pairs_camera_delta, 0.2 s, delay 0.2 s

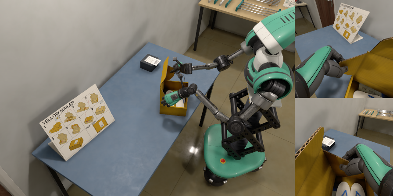R 174 -194 1869, -56 39 73, 32 -71 63, 0, tips 15 38 124, 20 50 124, 3 51 125, -13 51 122, -27 49 110. L 109 6 1690, -32 15 94, 84 -41 35, 0, tips 15 -38 124, 20 -50 125, 4 -52 124, -13 -53 122, -28 -49 109. Base. Camera 1462, 0 -67 -74

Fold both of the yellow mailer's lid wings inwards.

R: position x=+1 y=-2 z=+3 rotation rx=-0.2 ry=+0.0 rz=+0.0 thumb thumb_x=+2 thumb_y=+15 thumb_z=-6 index index_x=+0 index_y=-6 index_z=-3 middle middle_x=+2 middle_y=-5 middle_z=-3 ring ring_x=+1 ring_y=-2 ring_z=-1 little little_x=+0 little_y=+1 little_z=+0 | L: position x=+1 y=+0 z=+0 rotation rx=+0.0 ry=+0.1 rz=-0.7 thumb thumb_x=+4 thumb_y=-28 thumb_z=-13 index index_x=-1 index_y=+17 index_z=-8 middle middle_x=+0 middle_y=+6 middle_z=-4 ring ring_x=+1 ring_y=+7 ring_z=-3 | base forward=+0 left=+0 turn_left=+0.0
